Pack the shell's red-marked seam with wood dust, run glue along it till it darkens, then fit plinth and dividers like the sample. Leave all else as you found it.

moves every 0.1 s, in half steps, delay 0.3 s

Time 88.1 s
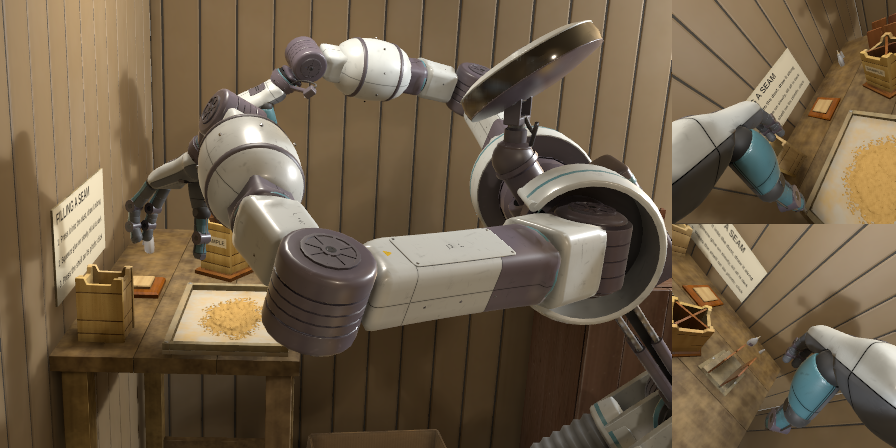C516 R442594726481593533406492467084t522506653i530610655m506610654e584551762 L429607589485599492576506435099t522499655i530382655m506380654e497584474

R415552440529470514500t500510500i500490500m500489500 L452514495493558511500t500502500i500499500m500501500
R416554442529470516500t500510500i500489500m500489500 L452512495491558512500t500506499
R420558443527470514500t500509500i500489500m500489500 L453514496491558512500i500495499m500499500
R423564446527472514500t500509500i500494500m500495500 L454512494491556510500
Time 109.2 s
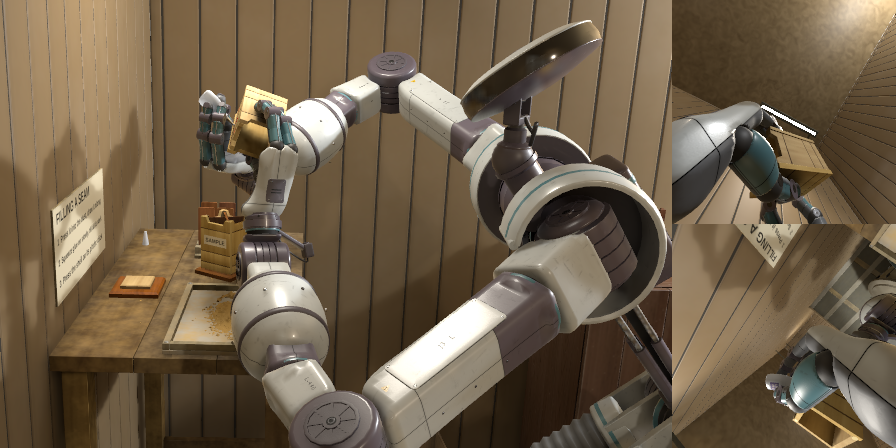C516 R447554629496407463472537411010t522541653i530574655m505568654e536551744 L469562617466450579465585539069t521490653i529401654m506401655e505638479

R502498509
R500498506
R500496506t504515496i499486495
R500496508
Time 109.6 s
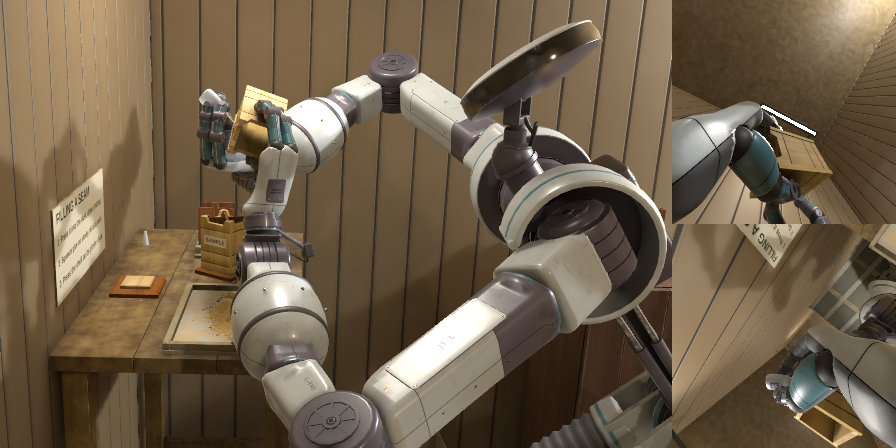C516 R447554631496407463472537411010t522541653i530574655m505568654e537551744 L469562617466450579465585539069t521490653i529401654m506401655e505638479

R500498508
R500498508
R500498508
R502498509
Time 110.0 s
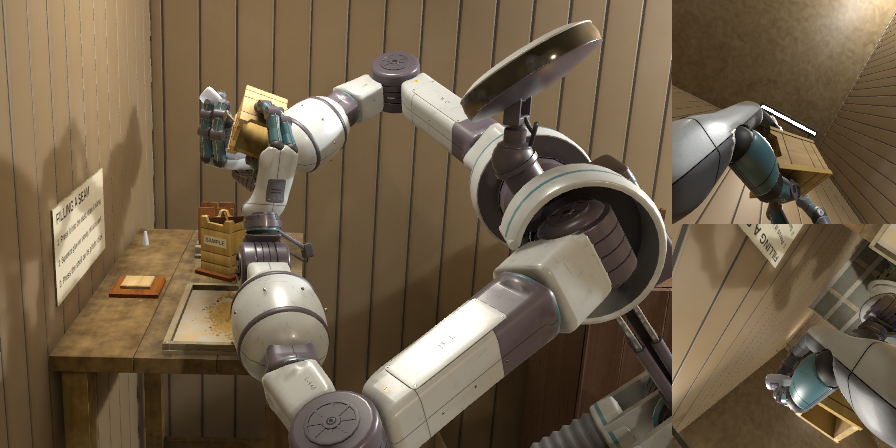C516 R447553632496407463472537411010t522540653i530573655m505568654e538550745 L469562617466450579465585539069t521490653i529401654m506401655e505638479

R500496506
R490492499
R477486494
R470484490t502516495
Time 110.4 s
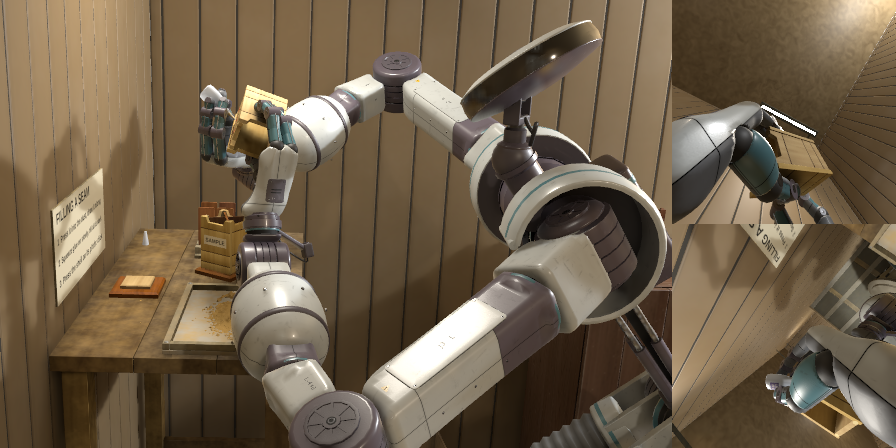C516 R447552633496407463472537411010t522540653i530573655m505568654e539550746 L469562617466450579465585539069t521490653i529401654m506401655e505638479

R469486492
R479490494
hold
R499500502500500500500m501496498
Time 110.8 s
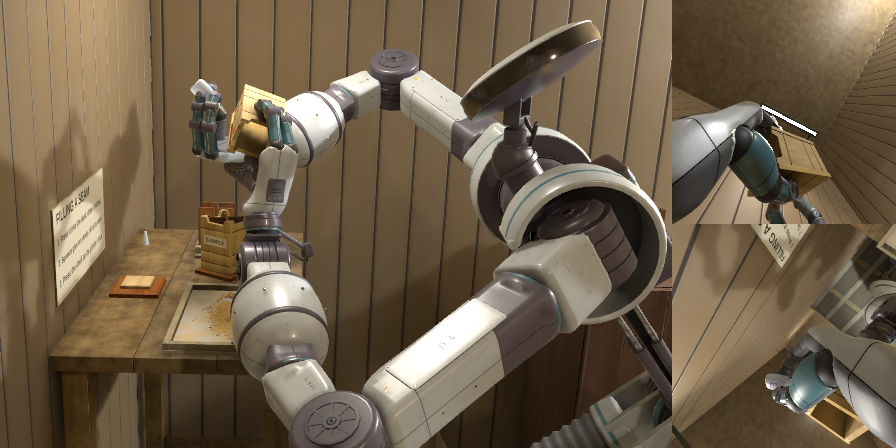C516 R441549632496407463473537411009t523539653i530573655m506565653e535548742 L468562617465449579465585539069t518489653i529401655m506400655e505638479

Lt504459493m501515496
R502500501t501519494i499485495m501495498
R509498498t501520493i499484494
R515498500
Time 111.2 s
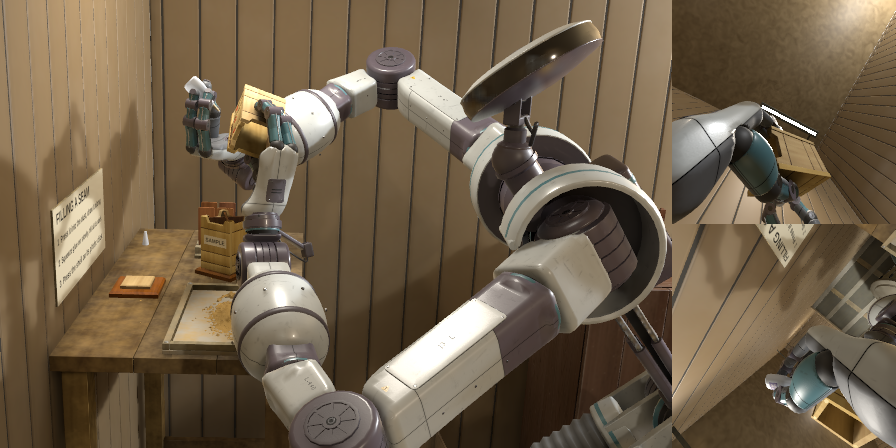C516 R440549632496407463473537411009t523539653i530573655m506566653e534548742 L469562617465449579464585539069t518489653i529401655m506400655e505638480

R518498501m500494497
R520500503
R518502503 Lt505459493
R512504501
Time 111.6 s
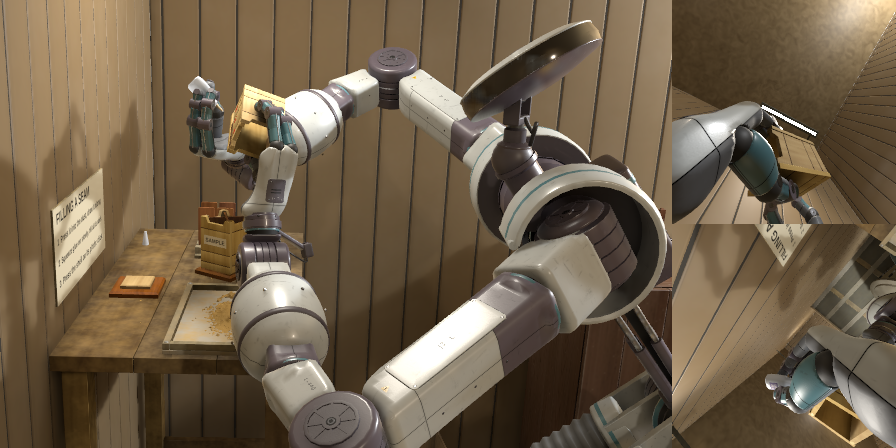C516 R442549632496407463472537411009t522540653i529573655m506566653e536548743 L469562617465449579464585539069t518489653i529401655m506400654e505638480

R510504501
R508504502
R508502502
R506502502
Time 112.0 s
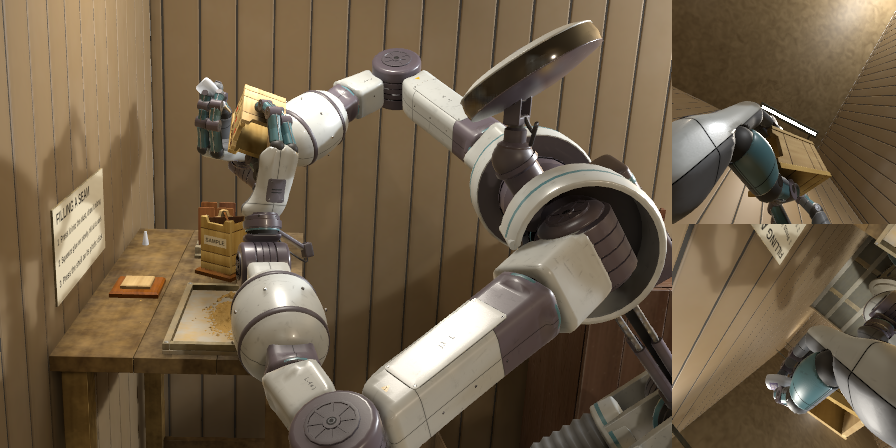C516 R445550632496407463473537411009t522540653i529573655m506566653e538549744 L469562617465449579464585539069t520490653i529401655m506400654e505638480

R501506502
R499512504
R498512501
R499508498
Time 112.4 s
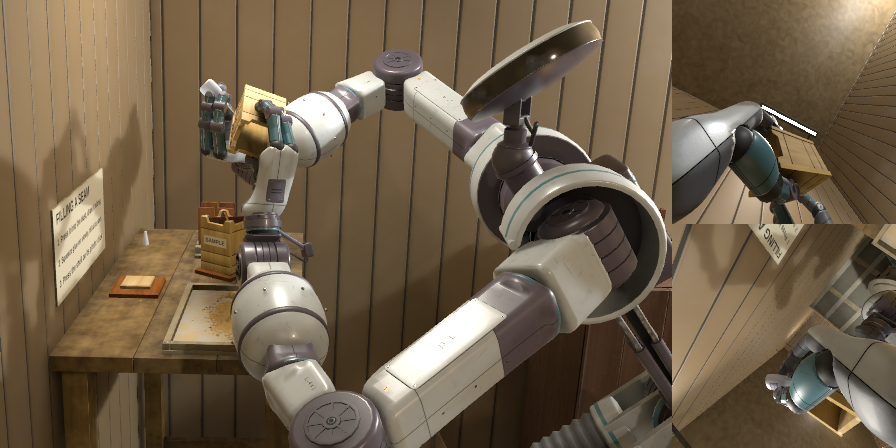C516 R447550633496407463473537411009t522540653i529573655m506566653e539549745 L469562617465449579465585539069t520490653i529401655m506400654e505638480

R502506494
R502506492
R502506494
R500506494t500521493
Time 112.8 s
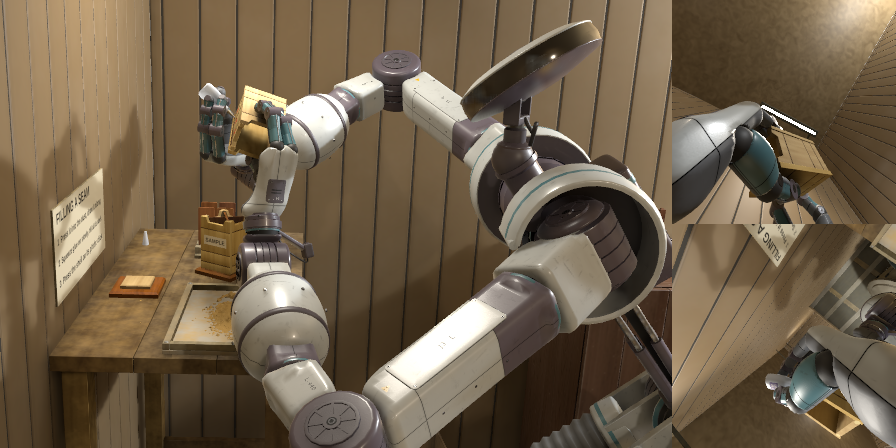C516 R446552632496407463473537411009t523539653i529573655m506565653e538550745 L469562617465450579465585539069t521490653i529401655m506401654e506638479

R500506494
R502504494
R501504496
hold
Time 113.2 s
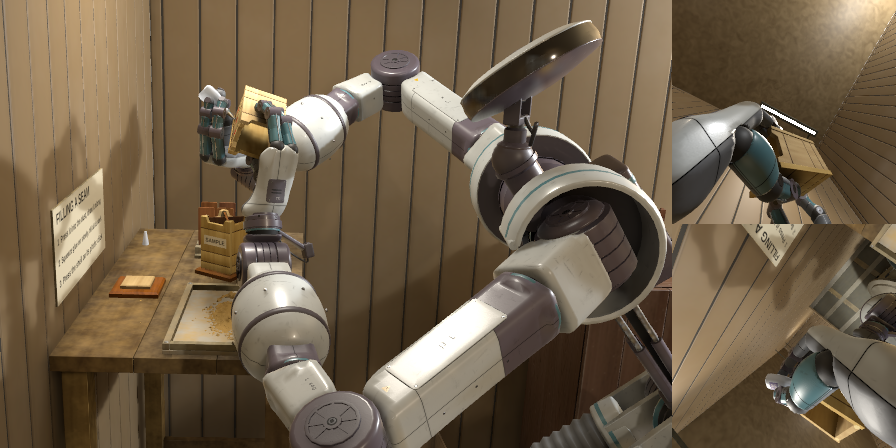C516 R446553631496407463473537411009t522539653i529573655m506565653e537550744 L469562617465450579465585539069t521490653i529401655m506401654e506638479

hold
hold
R501502496
R500504494t499520494m500496498
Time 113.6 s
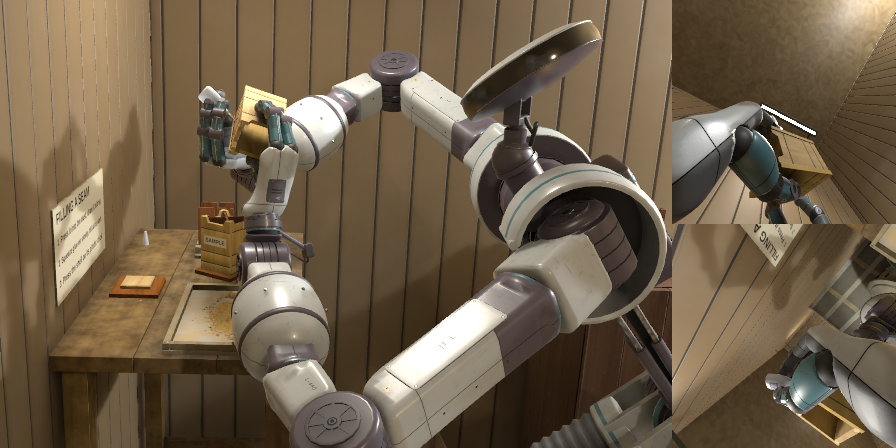C516 R446553630496407463473537411009t522539653i529573655m506565653e536550744 L469562617465450579465585539069t522490653i529401655m506401654e506638479

R500504494
R500504494
R502504492
R502504492
R502504492
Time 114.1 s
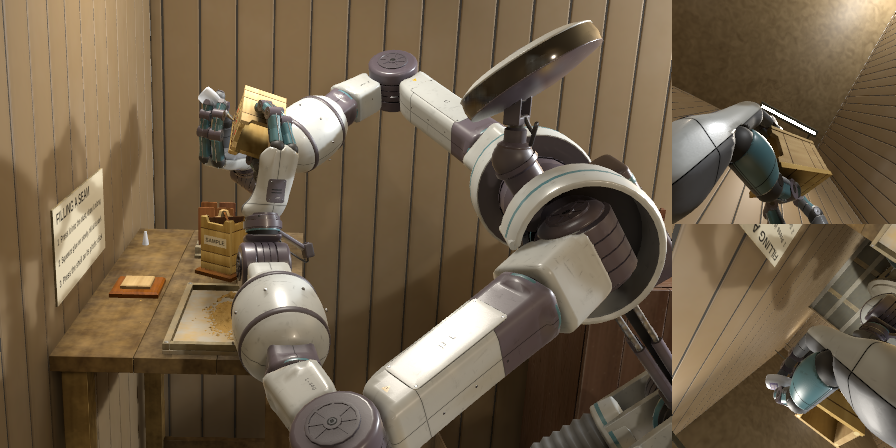C516 R446553629496407463473537411009t521539653i529572654m506566653e536550743 L469562617465450579465585539069t521490653i529401655m506401654e506638479

R502506492
R502506492
R502506494
R502504494
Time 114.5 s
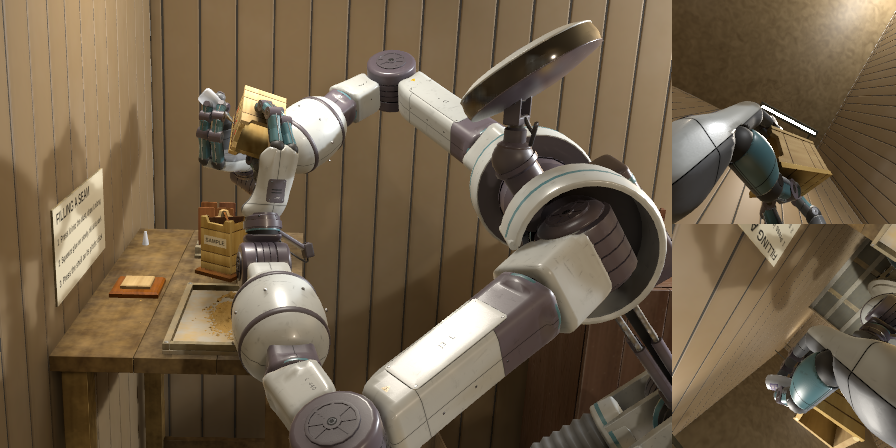C516 R446554628496407463473537411009t521539653i529572654m505566653e534550743 L469562617465450579465585539069t522490653i529401655m506401654e506638479

R500504494
R492496492
R484488492
R473484491
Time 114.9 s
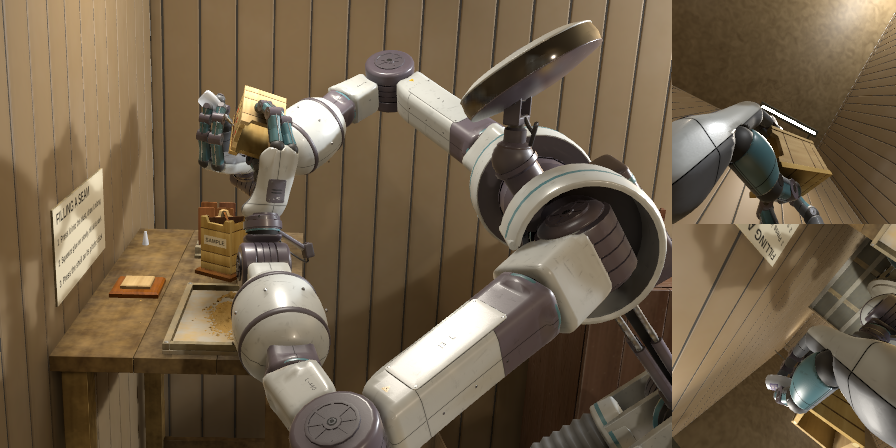C516 R446555626496407463473537411009t521539653i529572654m505566653e533550742 L469562617465450579465585539069t522490653i529401655m506401654e506638479

R469484492e483498487
R481490495
hold
R500500500
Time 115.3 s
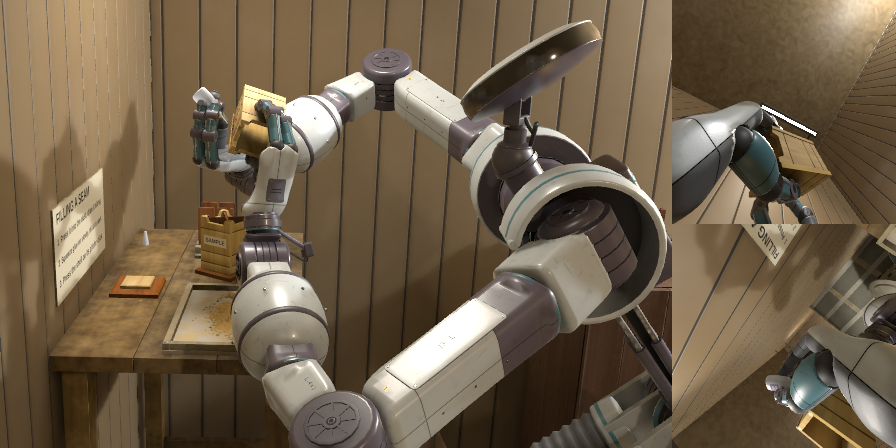C516 R441552624496407462473537411009t520539653i529572654m505566653e530548739 L469561617465449579465585539069t521490653i529401655m506401654e505638480

hold
R498500499
R488496499
R478494498499502498500
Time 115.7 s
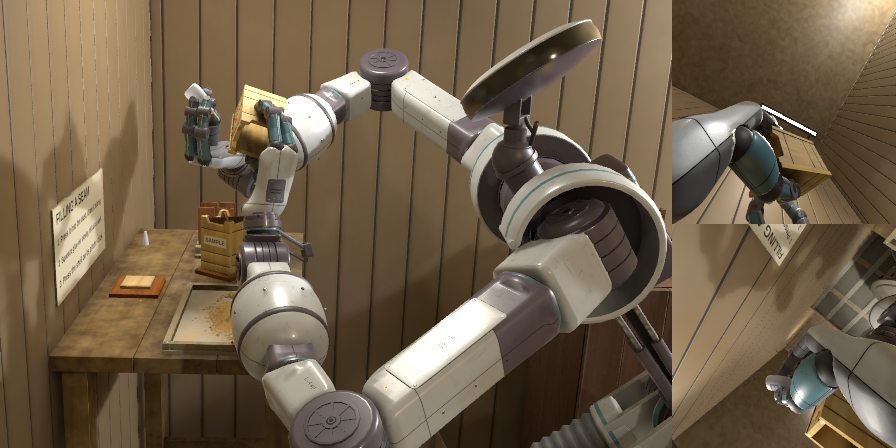C516 R440551624496407463473537411009t520539653i529572654m505566653e530549739 L469562617465449579464585539069t521490653i529401655m506401654e505638480

R464498509492510490500
R458506524487518480500
R464518542481528470500
R475526553474534464500
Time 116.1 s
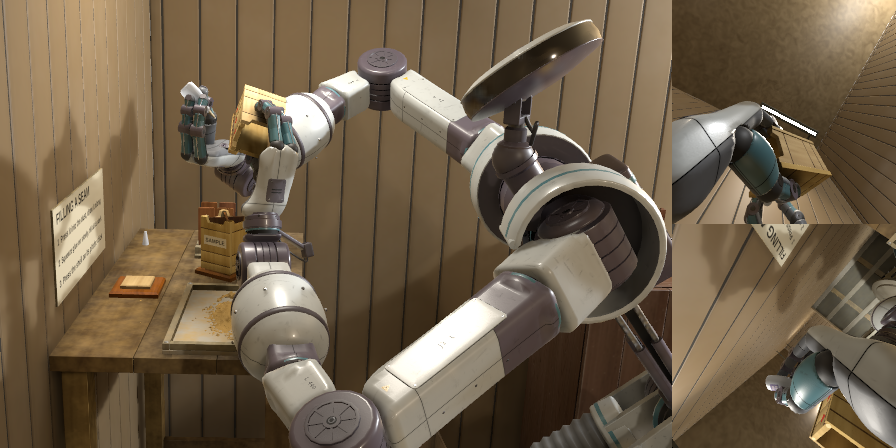C516 R437551624494407464472536411009t520539653i529572654m505566653e528549738 L469562617465449579464585539069t521490653i529401655m506401654e505638480

R482532559472536459500
R483534557472534457500t502521493
R481538557472532457500
R480540559472530457500 L498500499498498499500
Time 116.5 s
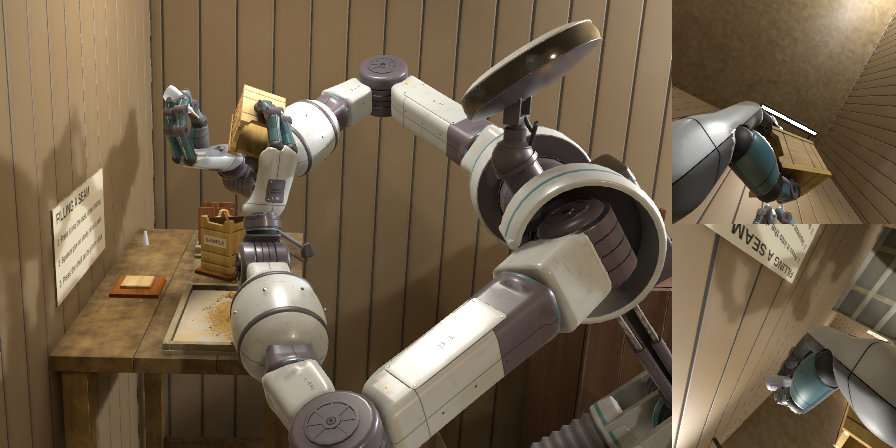C516 R428556636463408486459530414009t520539653i529572654m505566653e532555743 L469562617465449579465585539069t521490653i529401655m506401654e505638479

R478542558471528455500 L489508503490494497500
R478542558469526454500 L478518511479492494500
R478544558469524452500 L465528515466486489500t503458492i500524495m500514497e509470465
R478548558467522452500 L453534521456480486500e511464459
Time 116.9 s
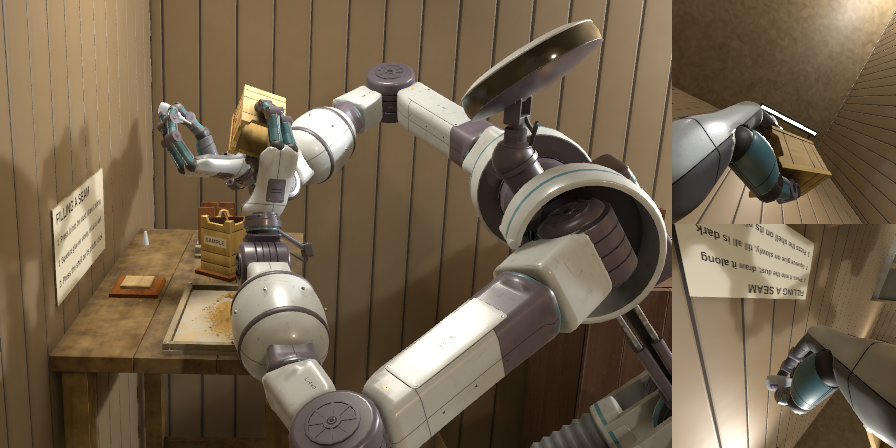C516 R423564648439421510450528418009t520540653i529572654m505566653e536556746 L468562617464451579464586537069t521490653i529401655m506401654e506637478

R476550560467520454500 L448536523450480485500e509466467
R475550562465516453500 L448538523451480483500e504472476
R477550556468512458500 L453536523454484486500
R479544548470510465500 L459532520458488487500
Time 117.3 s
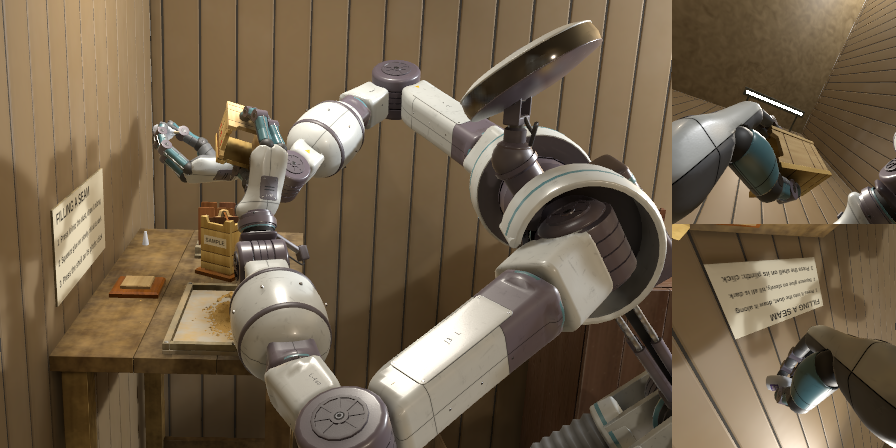C516 R417575661421451537446527421009t520540653i529572654m505566653e539554747 L459569621452476584469595509069t521490653i530401654m506401654e508631472

R480540542471510468500 L464526519462488488500
R483536539474508472500 L468524518468490489500
R486534536478504475500 L469520515469492492500
R484534535480504476500 L469522515469494492500
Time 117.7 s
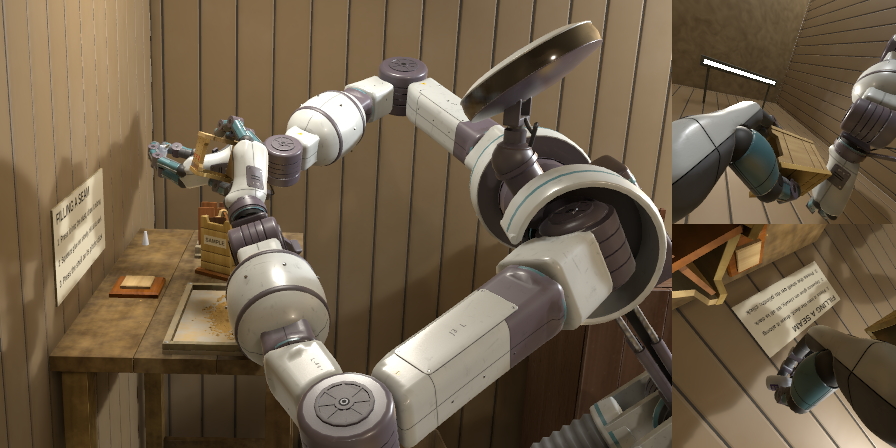C516 R412587674416484552446524420009t520540653i529572654m505566653e542552748 L448578626442509581480595476069t521490653i530401654m506400654e505621469

R485532533479504478500 L469520515472494490500
R482534535477504477500 L469522515470494490500
R482540537475504477500 L467522516470494490500
R484540537475504477500 L468520518470496490500
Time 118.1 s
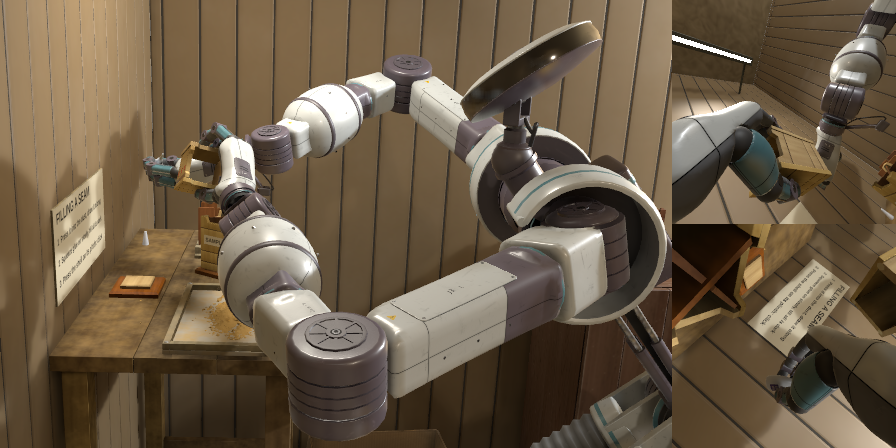C516 R408597682418511556447520418009t520540653i529572654m505566653e544551749 L441585630439532572489587452069t521489653i530401654m506400654e501597468

R483544539475504477500 L466522518468496487500
R480548542473504478500 L464522519466496487500
R480552544469502477500 L462524519464496488500
R479554546469502477500t503521494 L461526523462498488500
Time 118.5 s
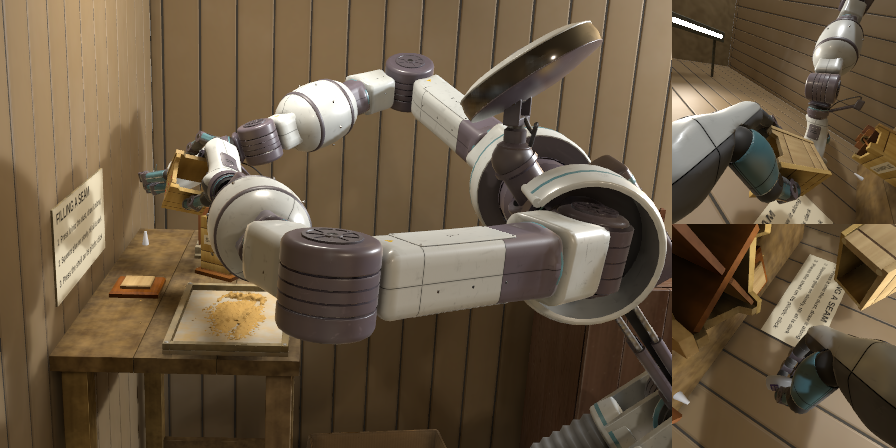C516 R405605689423532555447515417009t520540653i529572654m505566653e546550749 L434590633439549563496577436069t521489653i530401654m506400654e498569474

R479556546469502477500 L460526525462500486500
R480560544469504477500 L458528524462500486500
R480566538472504480500e469464467 L454532527459502485500
R484574531477502484500e459466460 L444538531451504481500
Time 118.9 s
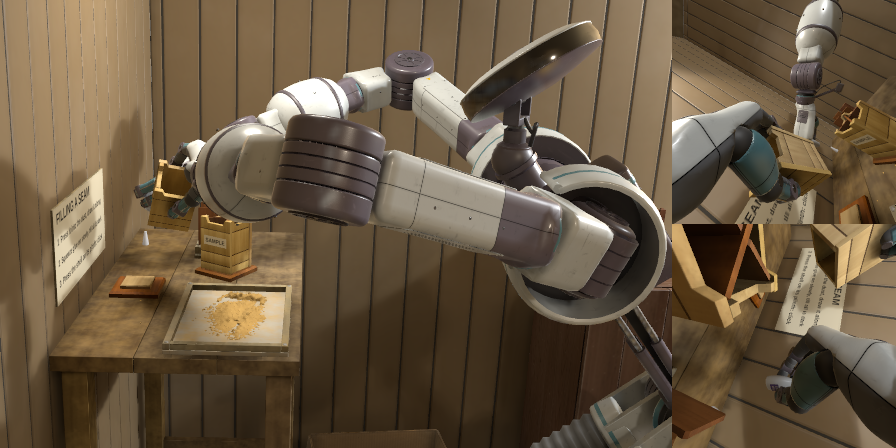C516 R401618698432556547447506415009t520540653i529572654m505566653e544548748 L426597636444568547503558419069t521489653i530401654m506400654e498540491

R490568522486502490500 L439544535448504478500e490444661
R494552513493502494500 L440550538448506478500e474494646
R501540504 L455562529459504483500e463532606
R499524498 L470566519473502491500e465548563
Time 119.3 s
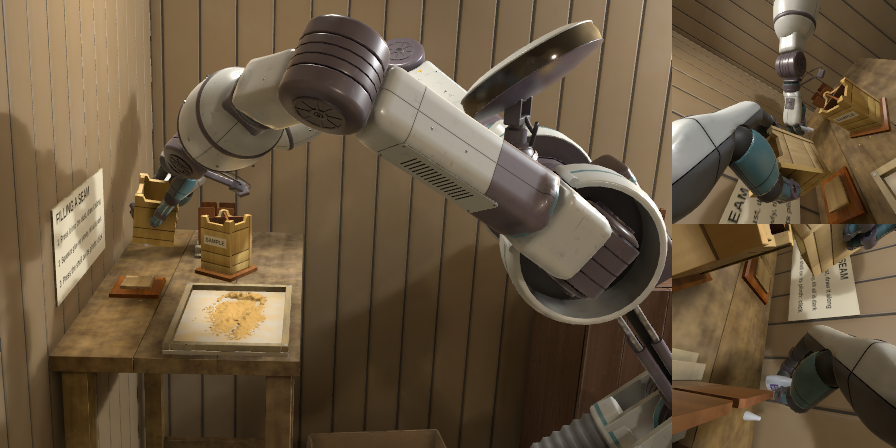C516 R397633705441572536445497416009t520540653i529572654m505566653e537542741 L415606641455586523506529404069t521489653i530401654m506400654e497521521

R502520499 L488558507486500496500e472544526
R501508496 L498534501496500499500e484526506
L501514498
L500506500
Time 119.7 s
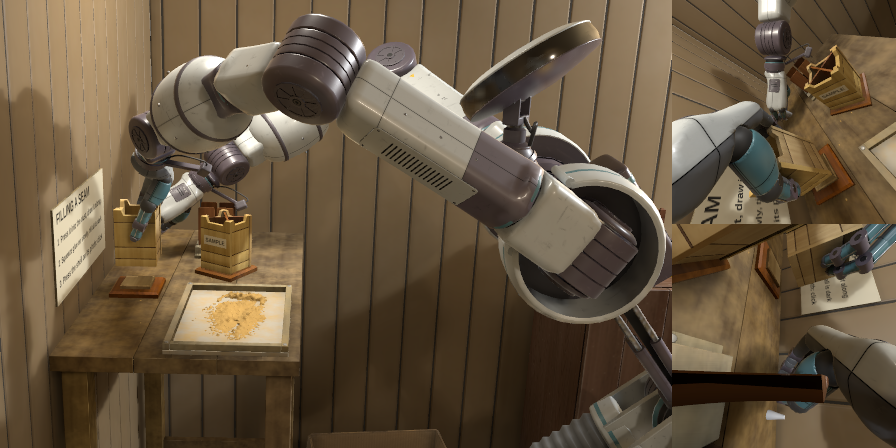C516 R397641707443574535445497417009t520540653i529572654m505566653e536547742 L407620645466594500505502400069t521489653i530401654m506400654e490530537

R499506502
hold
hold
Rt504521493 L500506500500502500500
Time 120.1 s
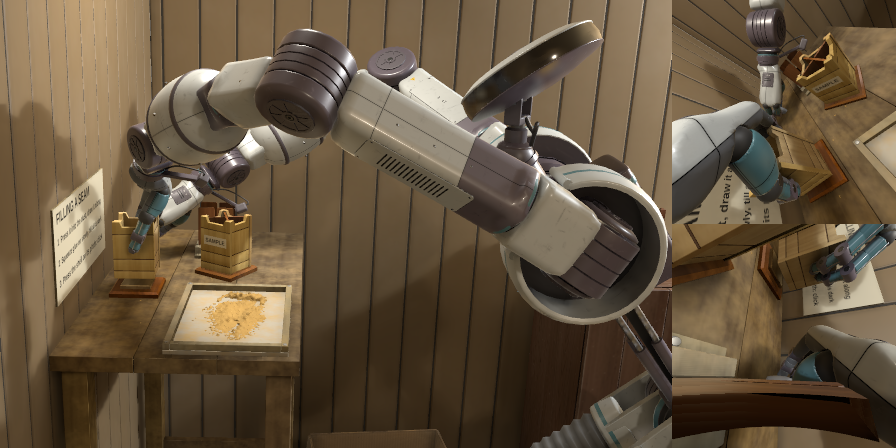C516 R397641706442574535445496417009t520540653i529572654m505566653e536548743 L407623645466594499505501400069t521489653i530401654m506400654e489531536

L500514500499504502500
L500518500e490520491
L500514500e489522489
L500514500e491516494
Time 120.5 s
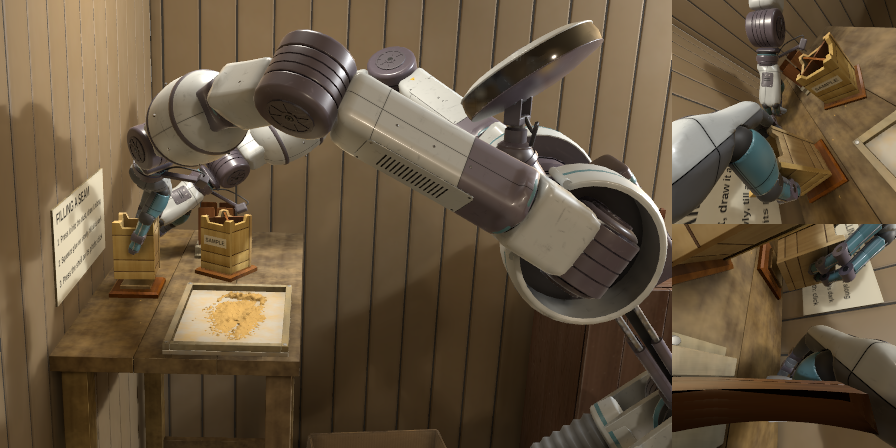C516 R397641706442574535445496417009t520540653i529572654m505566653e536548743 L407624645466594500504501400069t521489653i530401654m506400654e489533536

L498514501e491518495
L499514502e491518494
L498512499e493514496
L498508499e497508495
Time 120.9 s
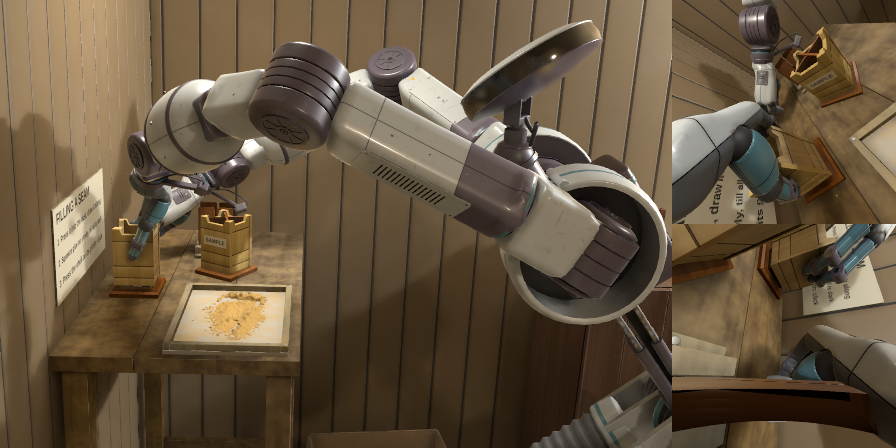C516 R397641706442574535445496417009t520540653i529572654m505566653e536548743 L407627645465594500503501400069t521489653i530401654m506400654e487537534

L500506500
hold
Lt504459493
hold
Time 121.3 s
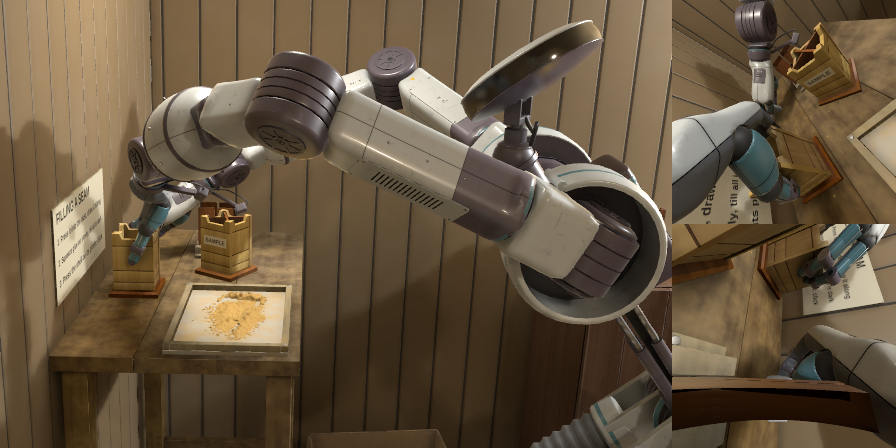C516 R397641706442574535445496417009t520540653i529572654m505566653e536548743 L407628645465594500503501400069t521489653i530401654m506400654e486539533

Rt505521493m501496498 L500512500
L500522500e492516498
L500530500e487528493
L498536499499502498500
L498536499499502498500
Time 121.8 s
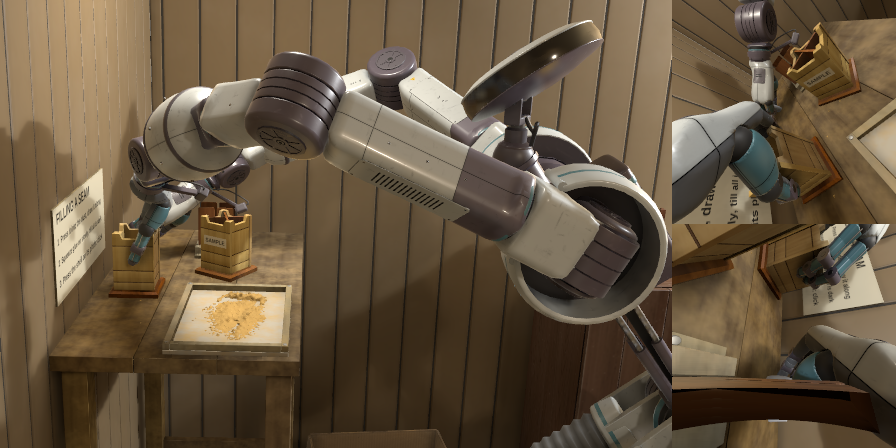C516 R397641706442574535445496417009t520540653i529572654m506567653e536548743 L407629645465594500503501400069t521489653i530401654m506400654e486539533

hold
L498526499e492522492
L498514499e489528487
L498502499e490528483
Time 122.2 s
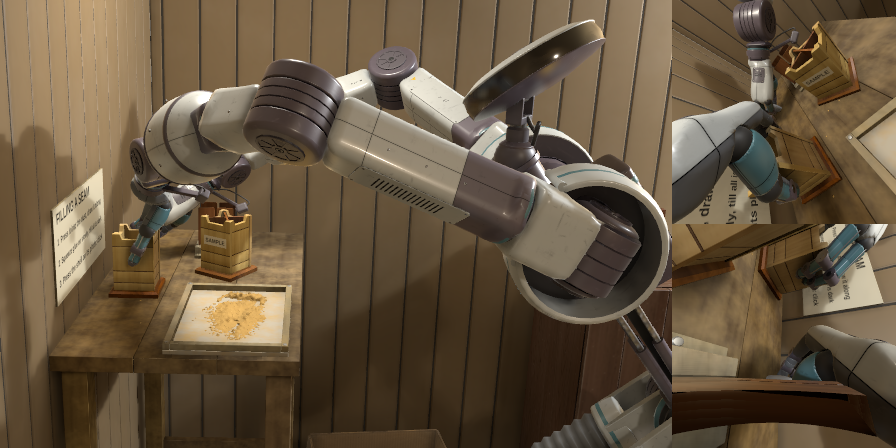C516 R398641706442574535445496417009t521540653i529572654m506567653e536548743 L407629645464593500504501400069t520489653i529401654m506400654e485541532

L498490499e493524481
L498488499e495516486
L500490500t502459493
hold
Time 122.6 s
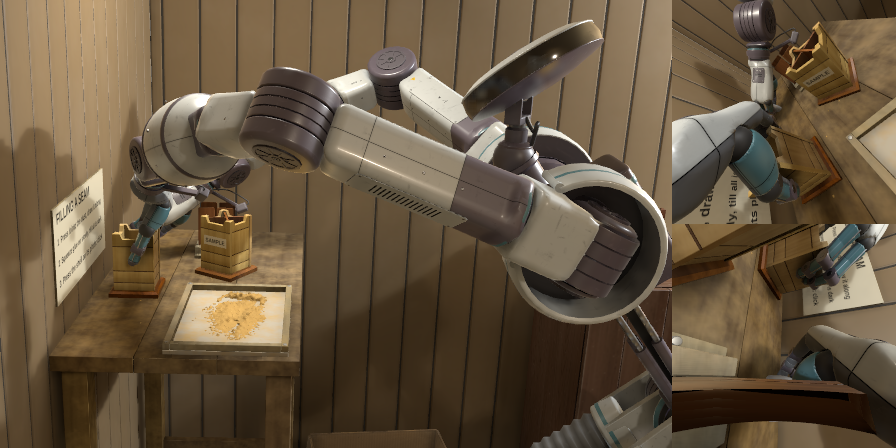C516 R397641706442574535445496417009t520540653i529572654m506567653e536548743 L407629645465594499503500400069t521489653i530401654m506400654e483545529

L499498502
hold
hold
L500508500
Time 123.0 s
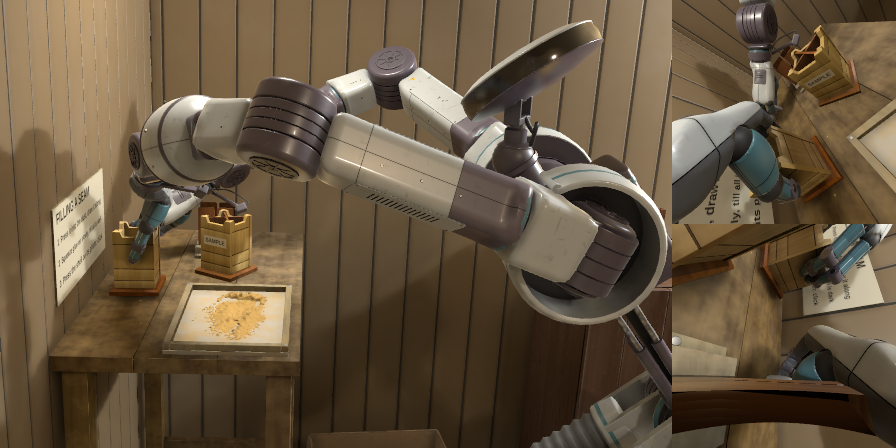C516 R397641706442574535445496417009t520540653i529572654m506567653e536548743 L407627645465594500503501400069t522489653i530401654m506400654e483546528

L500516500
L500514500
L498508499t501459493
hold
hold
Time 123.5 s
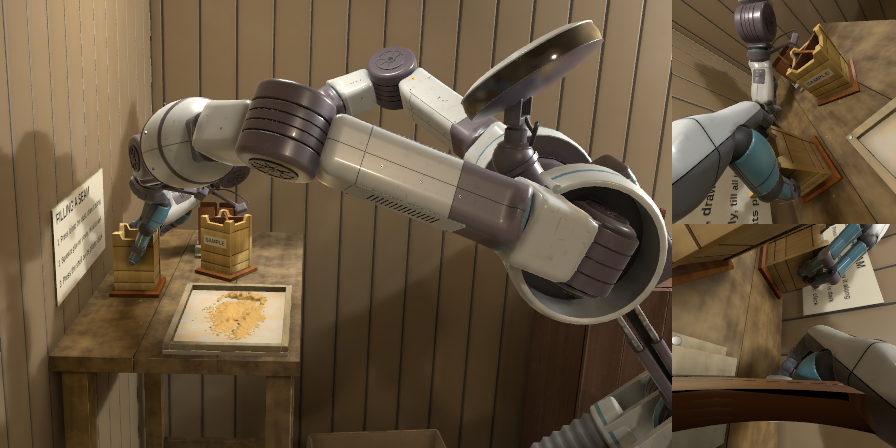C516 R397641706442574535445496417009t520540653i529572654m506567653e536548743 L407629645465594500503501400069t521489653i530401654m506400654e483546528

Rt503511497i500492497m500498499 Lt500479498i500513499m500507499
R500506500t500501500i500499500m500499500 L498506499t501500500i500501500m500501500
R500504500t500499500i500501500m500501500 Lt500501500i500499500m500499500
L498504499
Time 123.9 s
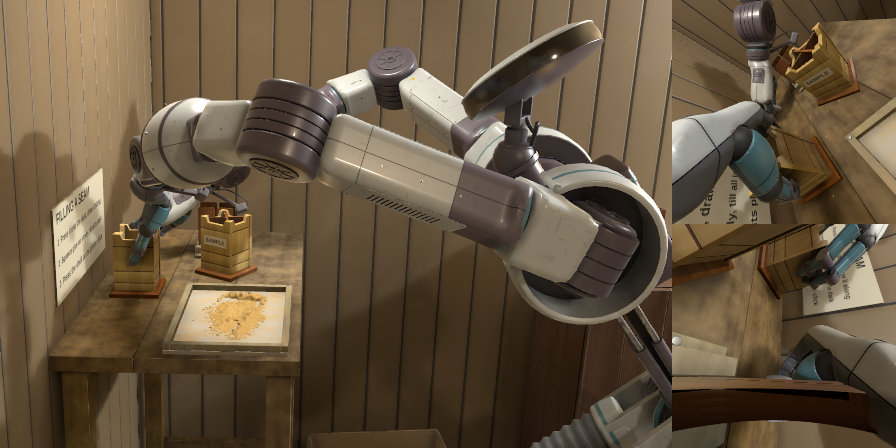C516 R397641706442574535445496417009t521540653i529572654m506567653e536548743 L407629645465594500503501400069t521489653i530401654m506400654e483546528

R500502500t500500499i500501500m500502500 L500502500t500499500i500499500m500499500
R502498499t500499500i500501500m500502500 L500500500t501500500i500499500m500499500
R505488497t501496500i500505500m500506500 L500496500t500504500i500495500m500495500
R510476494t501492500i500510499m500513500 L500490500t500506500i500491500m500491500
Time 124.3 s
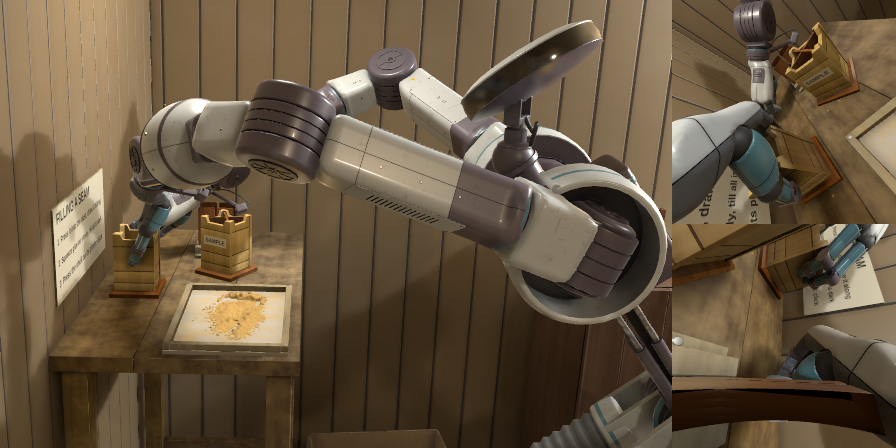C516 R398642706443574535445497417013t520537653i529574655m506568653e536548743 L407629645465594500503501400073t521492653i530399654m506398654e483547528

R520460489i501509500m500514501 L502474501i500491500m500491500
R525452484t500496500 L506458500t500501500m500495500
R518466488t500500501m500505501 L509440498i500498500e514468495
R507488496t500502500 L509432498e516464496
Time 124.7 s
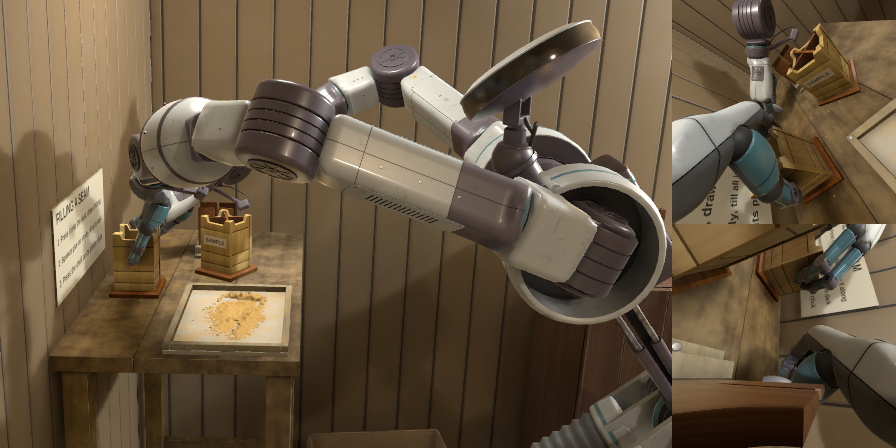C516 R400637705443574535445497417030t521531653i529582654m506580654e539545744 L407627645466594500503501400086t521497653i530390654m506390654e483546528

L506442502t500499500e513472497
L504460501e509482498
L502480501
L500490500
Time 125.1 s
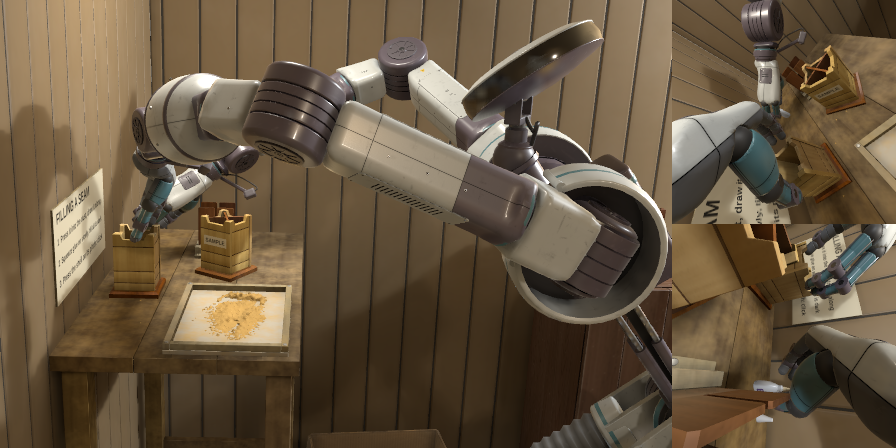C516 R402632704443574535445497417032t521531653i530584655m506584655e542542744 L409613645465594500503501400087t521496653i530389654m506389654e486539527

hold
hold
hold
hold
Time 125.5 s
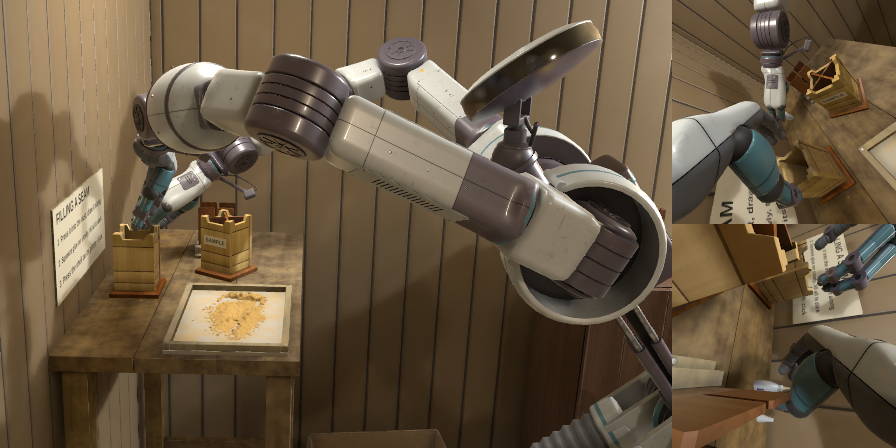C516 R402632704443574535445497417032t521532653i530584655m506584655e542542744 L409610645465594500503501400087t521496653i530389654m506389654e487538527

R502490499t500503500i500496500m500496500 Lt500496500i500505500m500504500
R505478495t500504500i500495500m500495500 L501498502t500492500i500509500m500507500
R509460496i500495500m500495500 L508492517t500489500i500511500m500510500
R514448504502500501500t500503500i500497500m500497500 L516488540t500488500i500511500m500511500e496502524
R518436527501502502500i500498500e540470506 L529494572t500489500i500511500m500511500e487520540
R521432555503504503500t501508498i500494498m500497499e554492523 L538504597t500490500i500511500m500511500e484524560
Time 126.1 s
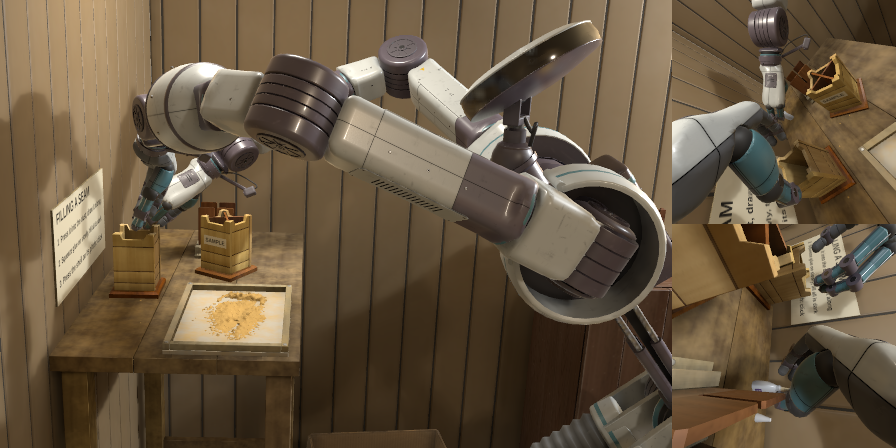C516 R403629703443574535445496417025t521535653i530580655m506581655e543538743 L409610645466594500503501400076t521491653i530395654m506394654e487538528

R519432577503506503500t500501500i500499500m500499500e561512535 L542510608t500491500i500511500m500511500e492508577
R519434586503506503500t500503499i500498499m500498499e560524539 L543510609500502500500t500491500i500511500m500511500e493508581
R522440589503506503500t500506499i500496499m500498499e558528538 L544510607t500491500i500511500m500511500e495516581
R521448591505506503500t500498501i500502500m500501500 L541512604t500491500i500504500m500505500e498516584
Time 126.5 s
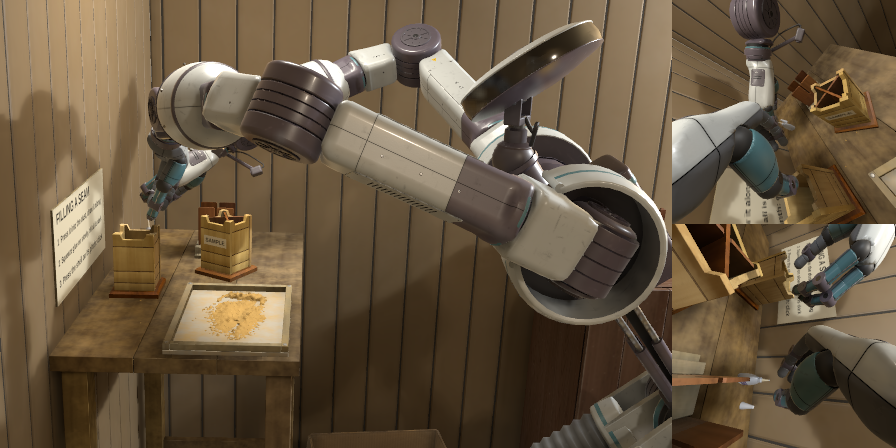C516 R407613713442572538443497418015t522540652i530575654m506577654e554536747 L417610665466594500503501400047t521477653i530410654m506409654e484541540

R522460597505506503500 L541512604t500491500i500504500m500505500e500520585
R522474603505508503500 L542510606t500498500i500502500m500502500e497538580
R523492608507508504500i500502501 L544510607500502500500t501488496i500511497m500507498e493562581
R524506604507508504500 L541512604t500499500i500501500m500502500e495574581
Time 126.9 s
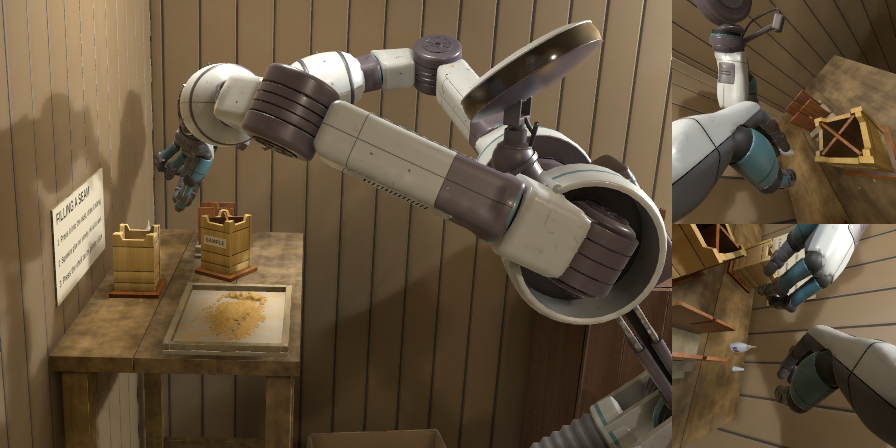C516 R411603730442569542440498420014t522541652i530575653m506577654e566543755 L424612685466594500502500400029t521467653i530419654m506419654e484545558

R520514590505506503500 L534510592t500498500i500501500m500501500e500568579
R516514573503504503500 L529508576t501491498i500504499m500502499e505554566
R512510549503504503500 L522506551t500501501i500498501m500499501e507534545
R507506527 L513502528t500497500i500501500m500501500
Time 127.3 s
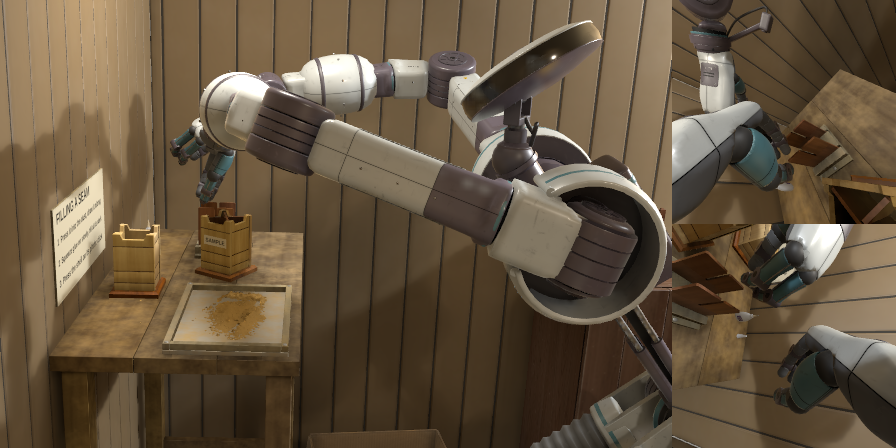C516 R416602753442566548436500423020t522538653i530578655m506578654e575553761 L433614708467594500501500400016t522460652i530425653m506423654e483559576

R501502511 L506500510t499506502i500495502m500498501
R499500502
L498500499
hold
